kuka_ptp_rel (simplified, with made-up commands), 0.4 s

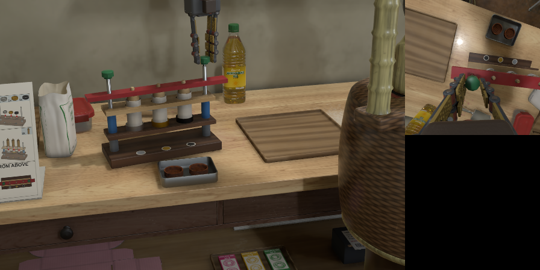R joints -22 26 27 78 0 49 -161, 628 244 275, -1 0 -100, -5 100 0, 32. Torso joints 329. Camera -885 1020 742, 82 -42 -39, -46 -89 -3

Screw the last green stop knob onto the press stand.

PTP_REL {A1 0.01, A2 0.32, A3 0.13, A4 -0.12, A5 0.00, A6 -0.31, A7 -0.01}
GRIP(21.9)
